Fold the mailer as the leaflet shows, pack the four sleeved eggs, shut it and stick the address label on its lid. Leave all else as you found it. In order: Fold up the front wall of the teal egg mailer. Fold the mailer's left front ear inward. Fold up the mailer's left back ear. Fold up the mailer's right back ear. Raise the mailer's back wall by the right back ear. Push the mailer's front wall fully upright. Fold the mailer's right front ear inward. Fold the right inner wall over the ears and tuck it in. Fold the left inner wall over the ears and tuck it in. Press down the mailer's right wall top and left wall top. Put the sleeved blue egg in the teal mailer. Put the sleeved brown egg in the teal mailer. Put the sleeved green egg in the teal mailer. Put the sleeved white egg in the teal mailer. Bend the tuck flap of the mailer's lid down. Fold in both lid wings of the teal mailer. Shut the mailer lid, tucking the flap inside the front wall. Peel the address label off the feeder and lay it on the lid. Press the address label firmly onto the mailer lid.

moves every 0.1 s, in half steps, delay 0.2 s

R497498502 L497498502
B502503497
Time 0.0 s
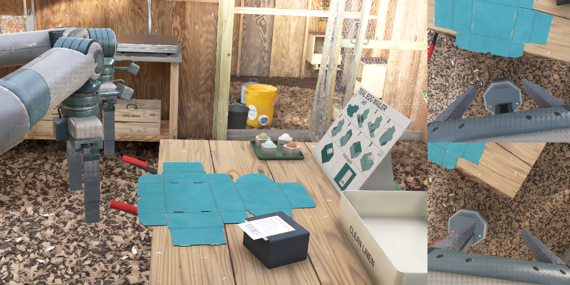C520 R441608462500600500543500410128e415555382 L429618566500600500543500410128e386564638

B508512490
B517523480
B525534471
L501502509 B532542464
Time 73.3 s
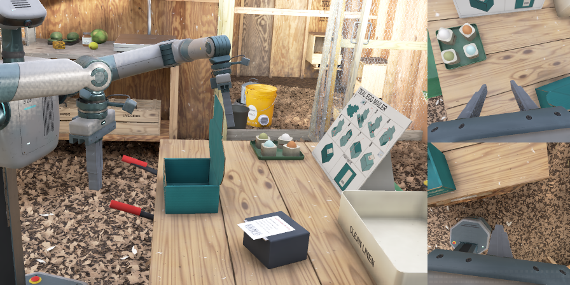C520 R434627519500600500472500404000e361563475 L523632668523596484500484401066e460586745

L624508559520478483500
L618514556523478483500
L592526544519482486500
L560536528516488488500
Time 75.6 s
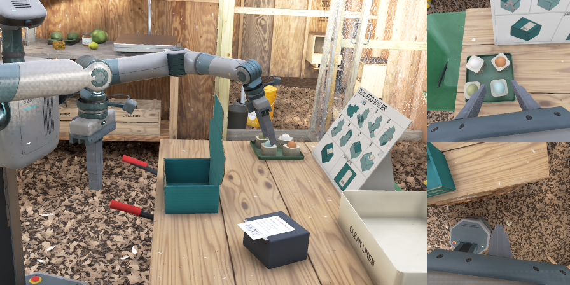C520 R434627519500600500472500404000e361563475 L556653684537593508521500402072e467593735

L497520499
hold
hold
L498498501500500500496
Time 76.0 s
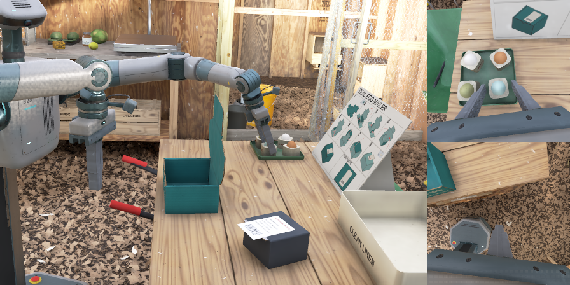C520 R434627519500600500472500404000e361563475 L556658684537593508521500402072e467595735

hold
L498498501500500500496
hold
L497498499500500500496
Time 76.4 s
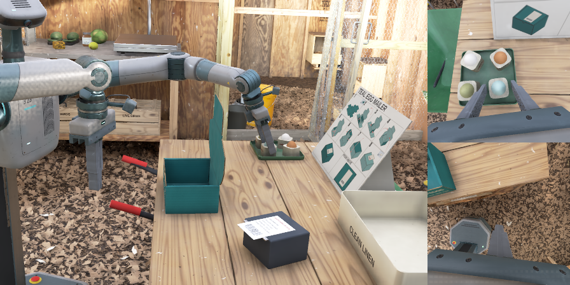C520 R434627519500600500472500404000e360563475 L556658684537593508521500402065e467595735

hold
L498498501500500500496
L498498501
L498498501500500500496
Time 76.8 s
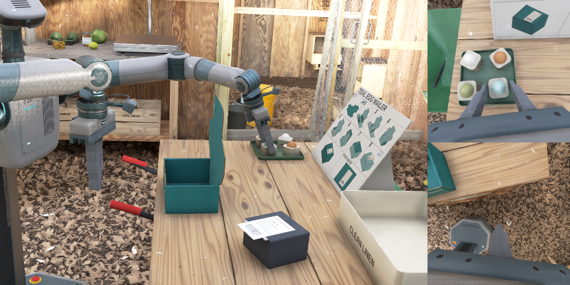C520 R434627519500600500472500404000e361563475 L556658684537593508521500402057e467595735

hold
L498498501500500500496
hold
L498498501500500500496
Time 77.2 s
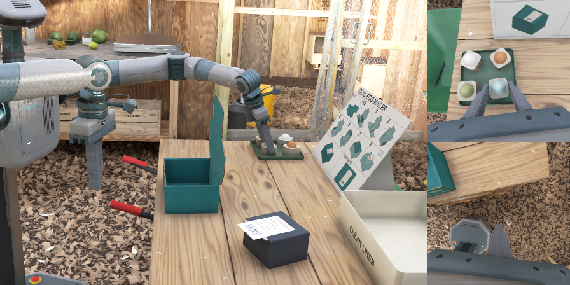C520 R434627519500600500472500404000e361563475 L556658684536593508521500402050e467595735

hold
hold
L497498499500500500506
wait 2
L498480501
L498464501
L498444501
L493436497
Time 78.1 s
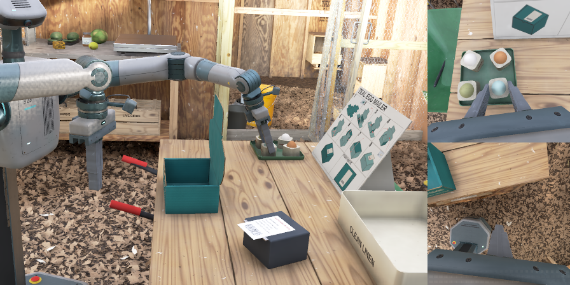C520 R434627519500600500472500404000e361563475 L556657684536593508521500402048e467595735

L474430488495500503500e496464500
L447430476489502509500
L415440463484504515500
L389456452480506517500
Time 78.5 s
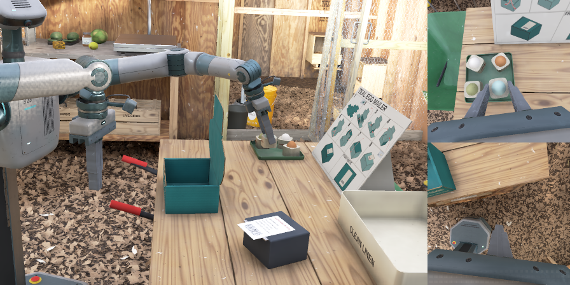C520 R434627519500600500472500404000e361563475 L554647683536593507521499402048e466589736

L376470446481506519500
L368476441482506516500
L370478440484506515500
L371478437485506514500
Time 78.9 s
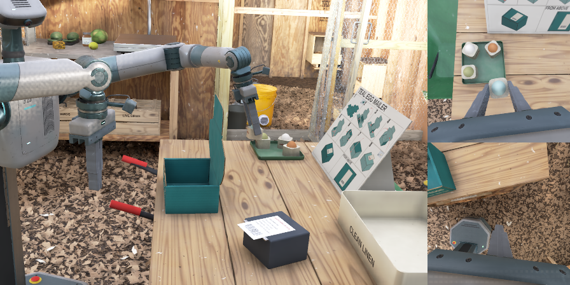C520 R434627519500600500472500404000e361563475 L536640675527596496519490402048e462587742

L372478436489506512500
L375476432492504510500e495484503
L379476428494504506500e502478489
L384474422496504505500e509474477
